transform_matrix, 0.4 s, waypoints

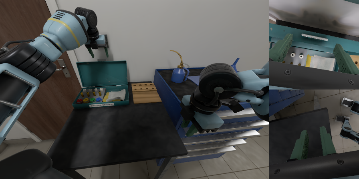R 455 -90 105, 0 0 -100, -90 -44 0, 24. L 711 456 261, 39 18 -90, 43 -90 1, 83. Base. Head 20 36. Camera 212 30 421, 76 28 -58, 34 -94 0
right matrix: 0.438 -0.899 0.003 0.455 -0.899 -0.438 -0.001 -0.090 0.002 -0.002 -1.000 0.105; gripper: 0.024
left matrix: 0.815 0.432 0.387 0.711 0.393 -0.902 0.179 0.456 0.426 0.006 -0.905 0.261; gripper: 0.083
base: 0.000 0.000 0.000
head: 0.351 0.620

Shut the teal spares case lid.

right matrix: 0.438 -0.899 0.002 0.455 -0.899 -0.438 -0.002 -0.090 0.003 -0.001 -1.000 0.105
left matrix: 0.815 0.431 0.387 0.726 0.392 -0.902 0.179 0.462 0.426 0.006 -0.905 0.232
